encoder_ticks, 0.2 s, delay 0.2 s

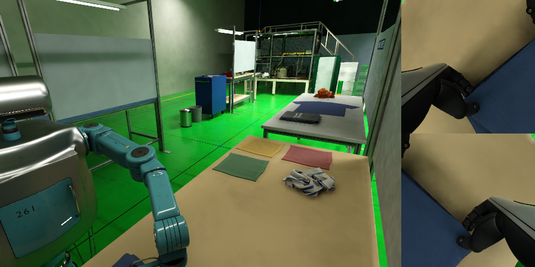R joints 97 16 -100 51 94 -80 34, 585 -152 854, -61 -1 -79, 79 1 -62, 23, tips 15 28 124, 21 65 126, 4 66 125. L joints 96 1 -101 39 97 -81 39, 581 57 854, -62 -1 -78, -78 -1 62, 24, tips 15 -28 124, 21 -67 126, 4 -66 125. Torso joints 247. Base. Camera 880 -196 1435, -52 79 -34, 84 54 -3
3147,2235,915,2630,3123,1134,2430,23,15,28,124,21,65,126,4,66,125,3142,2059,901,2490,3146,1125,2486,24,15,-28,124,21,-67,126,4,-66,125,247,0,0,2048

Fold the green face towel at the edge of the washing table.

3200,2292,884,2760,3093,1194,2509,22,15,27,124,21,66,125,4,65,125,3188,2130,890,2663,3096,1183,2590,23,15,-27,124,21,-66,125,4,-66,125,248,0,0,2048
